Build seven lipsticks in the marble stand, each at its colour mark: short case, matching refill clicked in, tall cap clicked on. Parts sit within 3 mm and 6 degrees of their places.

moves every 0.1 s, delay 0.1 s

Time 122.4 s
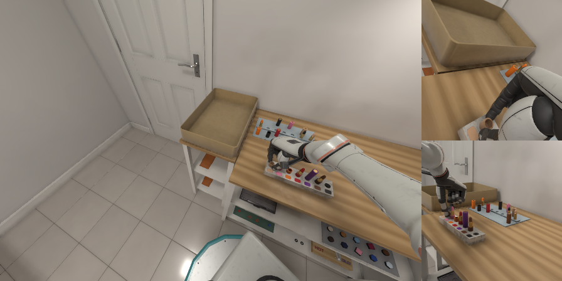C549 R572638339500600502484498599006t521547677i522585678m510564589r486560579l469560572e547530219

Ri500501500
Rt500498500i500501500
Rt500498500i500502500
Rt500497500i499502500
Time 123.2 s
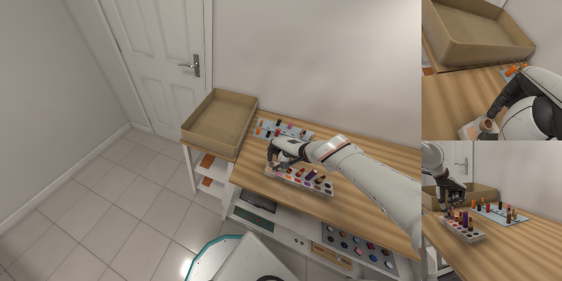C549 R572638339500600502485498599016t521540677i521592678m510562591r486560581l469558574e547530219

R503472501500505500500m500500504r500500505
R507462504500510500500m500500503r500500503l500500502
R515462509500513500500m500500503r500500503l501500502
R523470514500515500500r500500503l501500502
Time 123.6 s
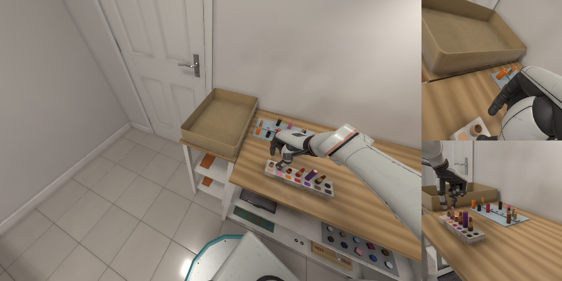C549 R573627340500600503492497600024t522535677i521599678m509562599r486558590l469556580e546530215

R531482520499517500500m500500503r500500502l501500502
R537494523499518500500m500500503l500500502
R540502525500519499500m500500503
R541505525500519499500m500500502l500499501
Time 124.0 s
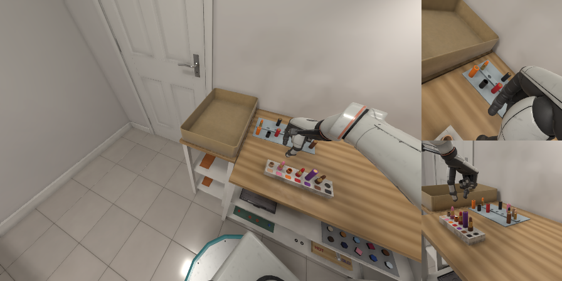C549 R585618347499600501517499599024t522535677i521599678m509561603r486557593l470556583e548530220

R540506526500519499500
R540506525501518499500
R540506525501519498500
R540506525500519498500
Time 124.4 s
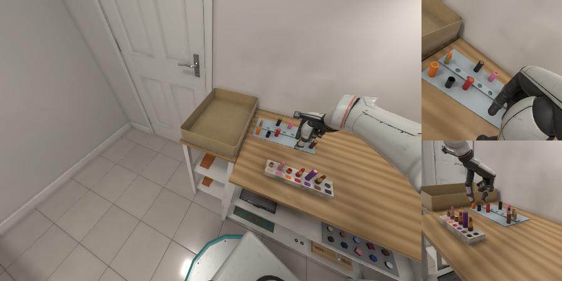C549 R603621358498600501544500590024t522535677i521599678m509561605r486557593l469555584e554530234

R540506525500519498500
R540507525500519498500
R540507525501518498500
R540507525501518498500
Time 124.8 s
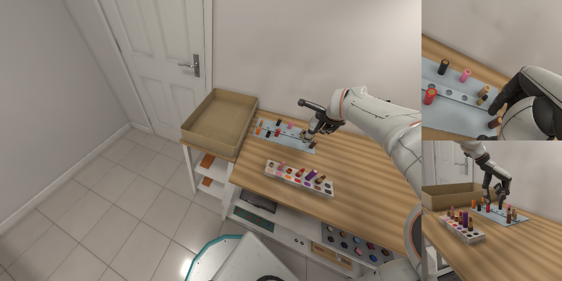C549 R620623369498600500567501574024t522535677i521599678m509561605r486557593l469555584e561535250

R538506523500516499500
R533505520500512499500
R524505514500507498500
R515505508
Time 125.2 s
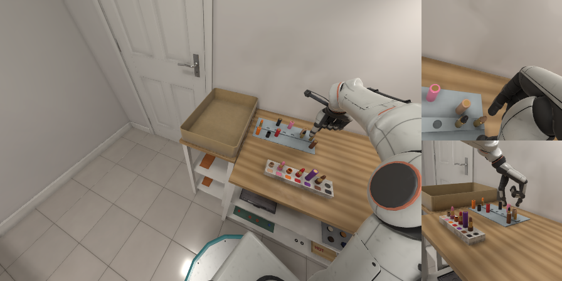C549 R636626379498600500582502557024t522535677i521599678m509561605r486557593l469555584e569543264

R506503503501500499500
hold
R500500499
hold
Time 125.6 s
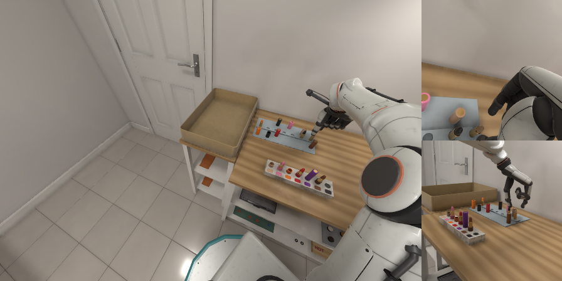C549 R640628382499600501584501555024t522535677i521599678m509561605r486557593l469555584e571545267

Rt500503500i500497500
R500504499t500506500i500494500
R500511499
R500519499t500505500i500494500
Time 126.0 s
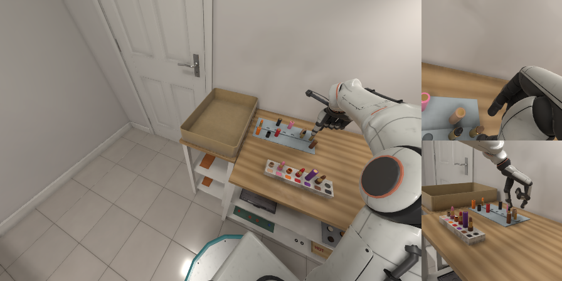C549 R640628382499600501584500555020t522538677i522596678m509561605r486557593l469555584e571545268

R500521499t499505500i500494500
R500518498500500499500i500494500
R500512498t500505500i501494500
R500505499t500505500i500494500
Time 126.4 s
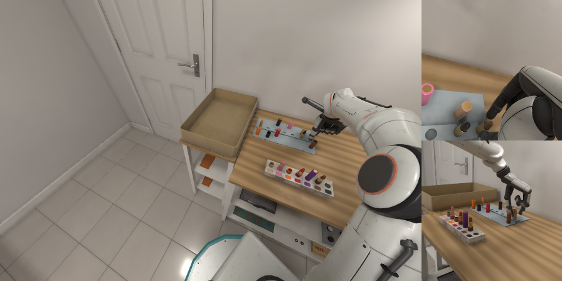C549 R640637382500600500584500555010t521544677i522589678m509561605r486557593l469555584e572546269

R500502499t500505500i500494500
Rt500505500i501494500
Rt500501500
Rt501506498i501493498m500500499r500500499
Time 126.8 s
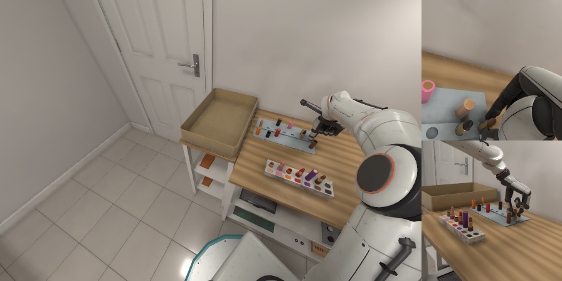C549 R640639382500600500584500555002t521548677i522583679m509561605r486557593l469555584e572547270

Rt502513495i502487495m500500496r500500496l501501497
Rt502519493i503483493m500499495l501501496
Rt502518494m500500495r500500496l502501496
Ri502483494m500500495r500500496l501501496
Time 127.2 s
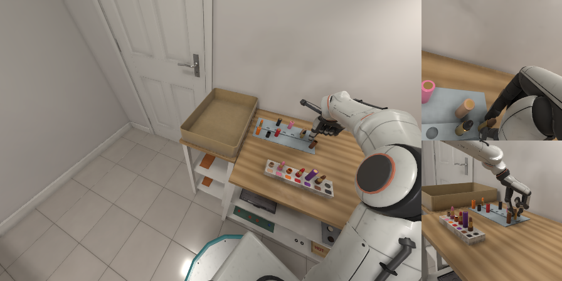C549 R640639382500600500584500555000t522550676i523581678m509561602r486557590l470556582e572547270

Rt502517495m500500495r500500496
Rm500500496r500501496l500501497
Rm500500496r500501496l500501497
R500498498m500500496r499501496l500501497
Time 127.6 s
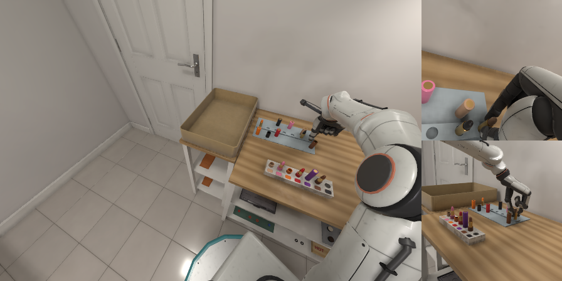C549 R640639382500600500584500555000t521551676i523579678m509561596r486558586l470557577e572547270

hold
Rt503516495m500501497r499501497l500501497
hold
Rm500502498r500502498l500501498
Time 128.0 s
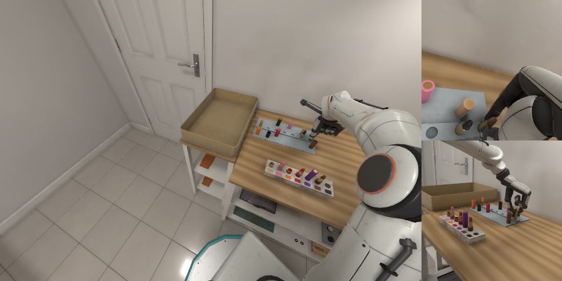C549 R640639382500600500584500555000t521551676i523580678m510562592r486558582l469558574e572547269

hold
R500496499
R500491498m500500499r499502499
R497489496
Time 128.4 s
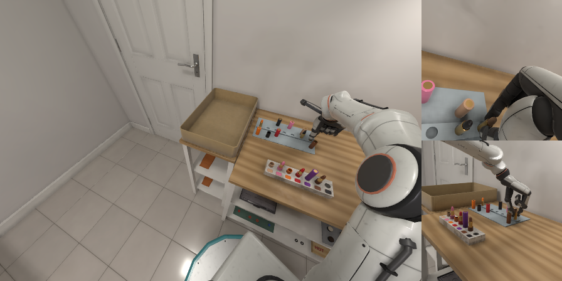C549 R640638382500600500584500555000t522551676i523580678m510564590r486560580l469559572e572547269

R491491493
R481493487500498500500
R470492480500495500500
R462492474500493500500
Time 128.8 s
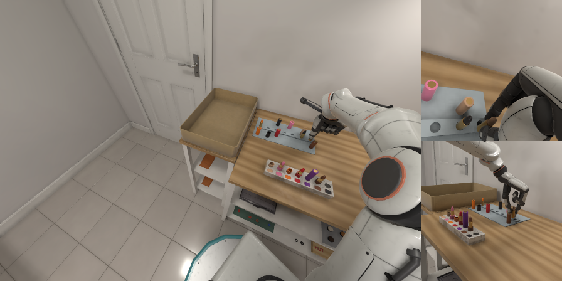C549 R636635379500600501583499556000t522551676i523580678m510564589r485561579l469559572e569543265

R458492472500493500500
R457493471500492500500
R456493471500492501500
R456493470500492501500
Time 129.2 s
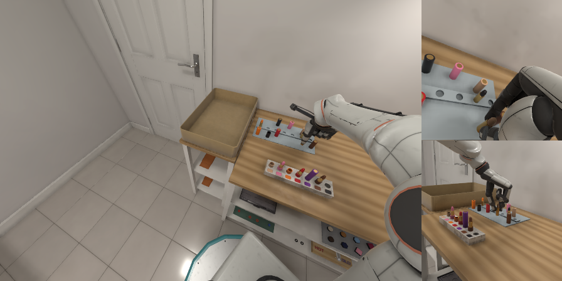C549 R618632368502600502576498564000t522551676i523580678m510564589r485561579l469559572e560535251

R455492470500492501500
R456492471499492501500
R456492470499491501500
R456493470499491501500
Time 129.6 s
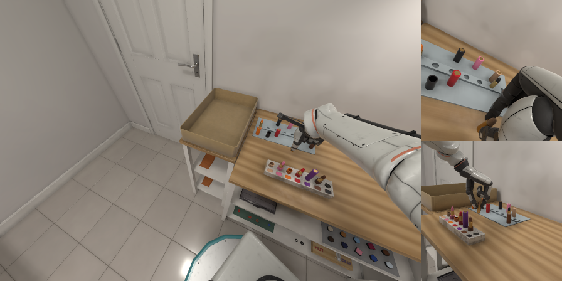C549 R599629356502600503568496573001t522550676i523581678m510564589r485561579l469559572e552530234

R456493471499492501500
R459494473499493501500
R464495476499494501500
R472498482499496502500
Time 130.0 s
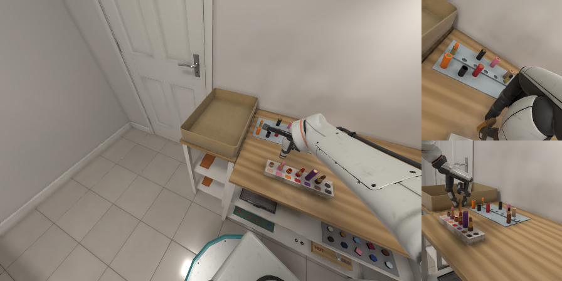C549 R581626344503600504559495580001t522550676i523581678m510564589r485561579l469559572e548530216

R482502489499498502500
R491504494
hold
hold
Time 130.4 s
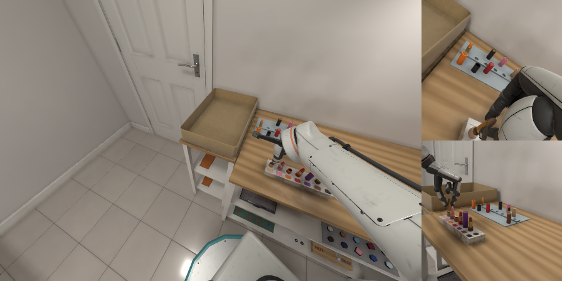C549 R572627339502600504556496583001t522550676i523581678m510564589r485561579l469559572e548531209

hold
hold
hold
R500500499
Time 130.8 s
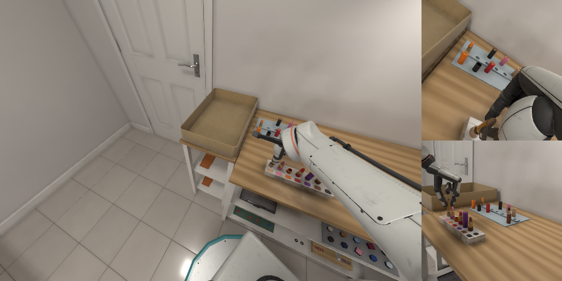C549 R572627339501600503556497583001t522550676i523581678m510564589r485561579l469559572e548530209

hold
R501500500
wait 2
R500500499
R500502499501500499500
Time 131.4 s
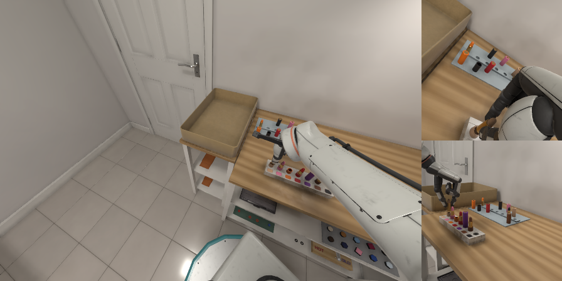C549 R572627339501600503556497583001t522550676i523581678m510564589r485561579l469559572e548530210

R500504499502500499500
R499505499502500499500
R500504499
R500504499
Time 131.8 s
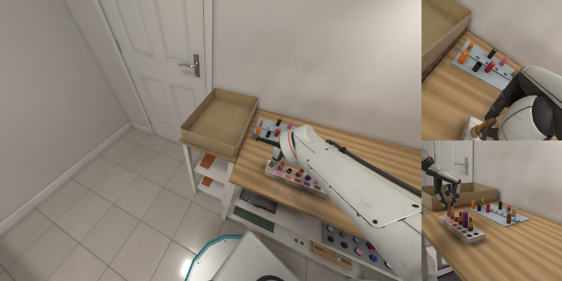C549 R572629339503600505556495583001t522550676i523581678m510564589r485561579l469559572e548530209

R501505499
R500504499
hold
hold
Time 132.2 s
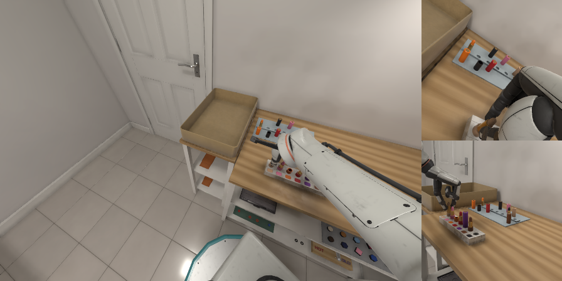C549 R572631339503600505556494583001t522550676i523581678m510564589r485561579l469559572e548530210

R501500499
R501502499t502522493i504478491
R501504499t502523492i504476490
R500506500
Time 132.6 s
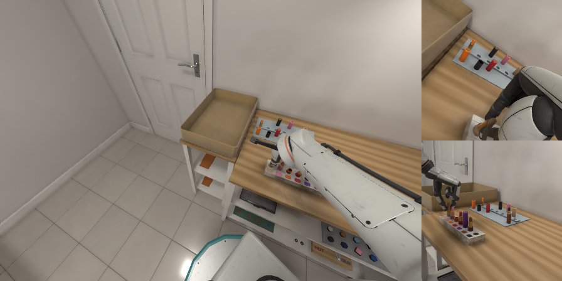C549 R572632339503600505556494583001t522550676i523581678m510564589r485561579l469559572e548530210

R500506500t503523492
R500506499
R501506499
R501508499
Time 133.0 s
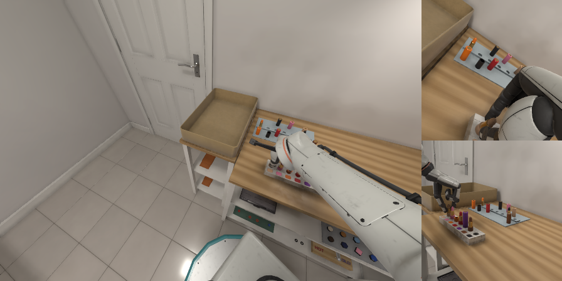C549 R572634339503600505556494583001t522550676i523581678m510564589r485561579l469559572e548530211

R501509498
R500510498
hold
hold
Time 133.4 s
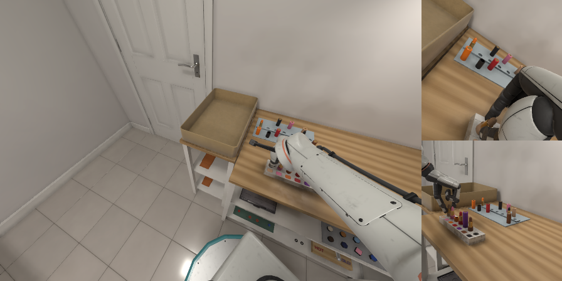C549 R572634339503600506556494583000t521550676i523581678m510564589r485561579l469559572e548530212

R501508498
hold
Rt502517495i503482494
R501504498t500506498i501494498
R501500498t500499500i500501500
R501499499t500499500i500501500
